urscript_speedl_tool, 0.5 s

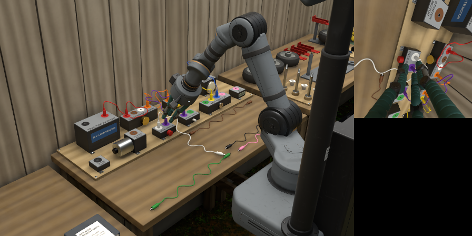R -26 825 1444, -38 85 36, -91 -26 -34, 21. Base. Camera 937, 0 50 87, 100 -1 0

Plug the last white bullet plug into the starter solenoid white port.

speedl(in_tool([0.026, -0.028, -0.038, 0.20, 0.31, -0.13]), a=5)
rq_move(213)
set_base([0.000, 0.000, 0.000])
